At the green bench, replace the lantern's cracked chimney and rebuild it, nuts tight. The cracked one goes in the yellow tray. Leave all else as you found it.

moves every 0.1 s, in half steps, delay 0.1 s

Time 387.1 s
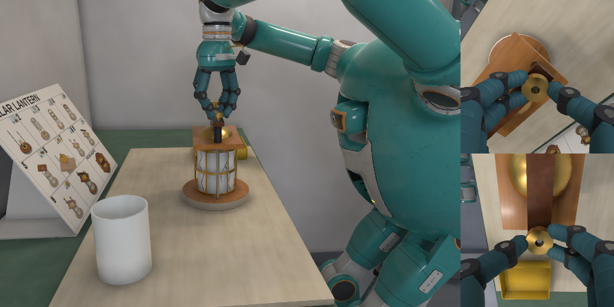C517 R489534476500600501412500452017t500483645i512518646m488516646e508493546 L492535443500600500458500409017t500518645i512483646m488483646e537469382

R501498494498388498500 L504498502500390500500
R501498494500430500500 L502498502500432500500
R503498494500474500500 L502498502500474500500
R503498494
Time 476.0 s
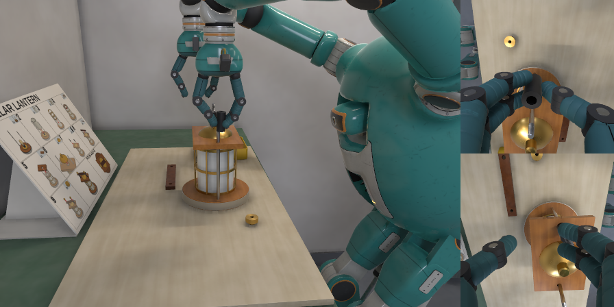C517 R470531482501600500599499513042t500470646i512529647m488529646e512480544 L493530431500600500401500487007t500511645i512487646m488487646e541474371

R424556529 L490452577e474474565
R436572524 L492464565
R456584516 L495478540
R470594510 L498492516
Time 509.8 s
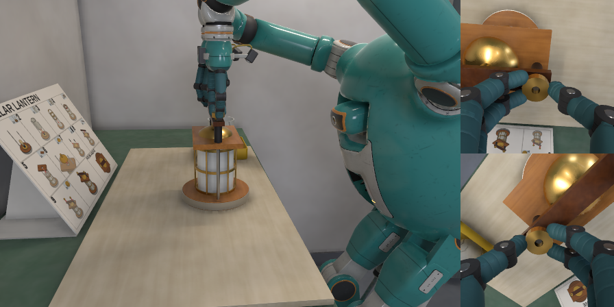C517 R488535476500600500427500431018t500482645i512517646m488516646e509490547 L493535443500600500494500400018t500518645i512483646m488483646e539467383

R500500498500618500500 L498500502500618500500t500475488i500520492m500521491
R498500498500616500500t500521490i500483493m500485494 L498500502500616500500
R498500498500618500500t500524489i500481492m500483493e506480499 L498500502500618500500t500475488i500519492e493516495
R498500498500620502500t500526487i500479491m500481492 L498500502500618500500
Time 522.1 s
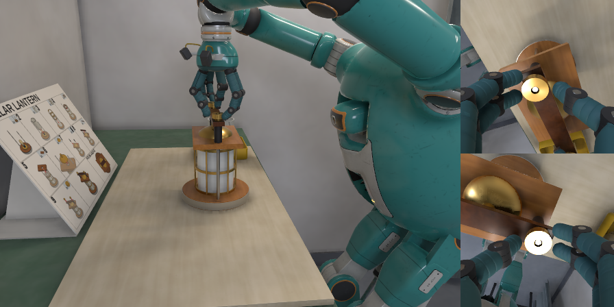C517 R488534476500600500433500574031t500475646i512523646m488524647e510485547 L492535443500600500400500508030t500525645i512477647m488477646e534476380

R500500500500384498500 L500498498500384498500e511474507
R500500500500382500500 L500500498500382500500
R502500502500382500500e496510501 L502500500500382500500
R502502502500382500500 L502500500500382498500
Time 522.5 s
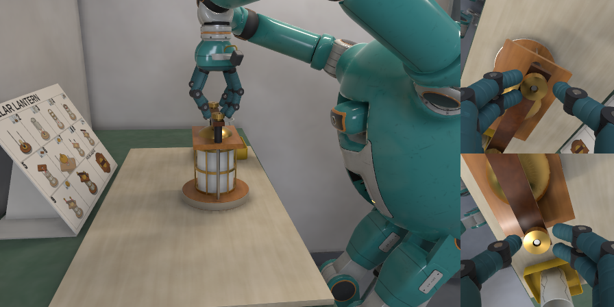C517 R488534476500600500400500497031t500475646i512523646m488524647e509488547 L492535443500600500429500429030t500525645i512477647m488477646e537471382

R500500500500382500500 L500498500500382500500
R498498500500382500500 L500500500500384500500e512470514
R498500502500392498500 L502502500500392498500
R500500500500432500500 L502500500500430500500
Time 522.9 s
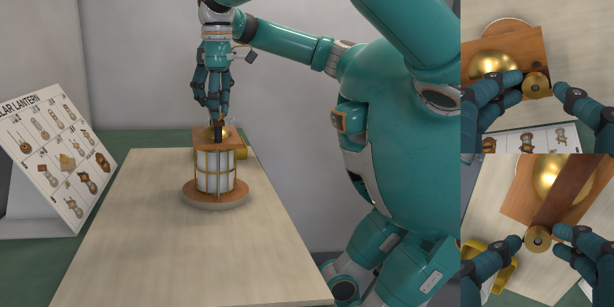C517 R488534476500600500438500422031t500475646i512523646m488524647e508491547 L493535443500600500508500400030t500525645i512477647m488477646e539465384

R500504500500474500500 L502502500500474500500
hold
hold
R500502502t500505500i500496501m500495500 Lt500497500i500504500m500503500
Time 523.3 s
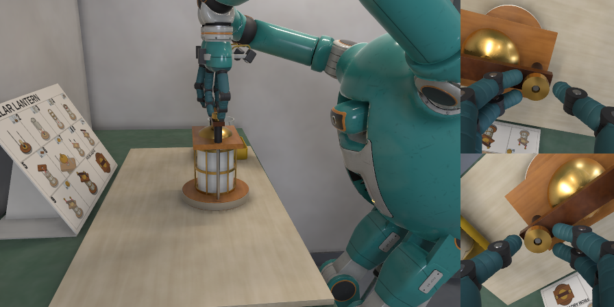C517 R488534476500600499455500411031t500475646i512523646m488524647e508492547 L493535443500600500529500404030t500525645i512477647m488477646e539465384

R500504502t500506500i500491501 L500502500t500490500i500505500m500504500
Rt500506500i500495500m500495500 Lt500493500i500505500
Rt500506500i500494500m500494500 Li500505500m500504500
Rt500502499i500497499m500499500 Lt500502500i500501500m500504500
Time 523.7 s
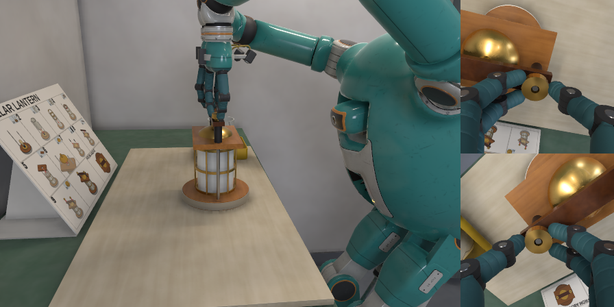C517 R488535476500600500455500411021t500480647i512519648m488518647e508492547 L493535443500600500529500404021t500519646i512481647m488481646e539465384

R500500500500508500500t500517493i500485495m500489496 L498502502500508500500t500493498i500506498m500504499
R500502498500544500500t500530484i500475489m500479490 L498502500500546500500t500476489i500518493m500516494
R500500498500582500500t500531483i500474488m500478489e502486496 L498500500500588500500t500462477i500529486m500526487
R500500498500602500500t500525488i500478491m500482493 L498500500500610500500t500460473i500532483m500530485
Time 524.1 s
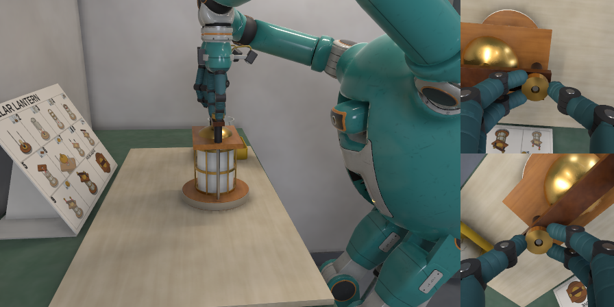C517 R488535476500600500430500429017t500482645i512517647m488516646e508491547 L493536443500600500496500400017t500517645i512482646m488483646e538467383

R500500498500606500500t500529484i500476489m500480491 L498500502500614500500t500464477i500530485m500526487
R500498498500606500500t500534481i500472487m500476489 L500498502500612502500t500462475i500533483m500529485
R498498498500606500500t500537477i500469484m500473487e506480499 L500498502500612502500e493516495
R498500498500606502500 L500498500500614500500
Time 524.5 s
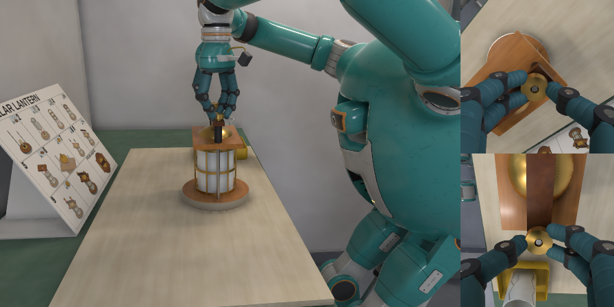C517 R488535476501600500400501500017t500482645i512517647m488516646e509488547 L492536443500600500422500437016t500517644i512482646m488483645e536472381

R498498498500606502500i500470485 L500498500500614500500
R496498498500606500500t500536478 L500498500500614502500
R496500499500606500500e505482495 L502498500500614502500
R496500499502606502500 L502500498500612500500
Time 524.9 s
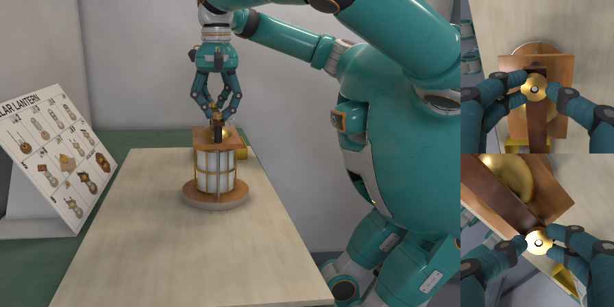C517 R488535476501600500429501571017t500482645i512517647m488516646e510485547 L492536444500600500401500517016t500517644i512483646m488483645e534477380

R496500499502606502500 L500500498500612500500e494514497
R496500499500608500500 L500498498500614502500
R496498501500608500500 L501498496500614502500
R496500501500606502500e508480499 L501500496500614500500
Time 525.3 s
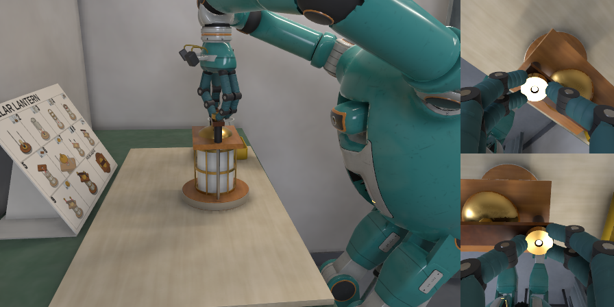C517 R488535475501600500500500600017t500482645i512517647m488516646e511482546 L493536444500600500447500585016t500517644i512483646m488483645e532481380

R496500501500606502500 L501500496500614500500e497516494
R496500503500606500500 L501498494500612500500
R496500503500600500500 L499498494500604502500
R496500503502564500500 L499498496500566502500
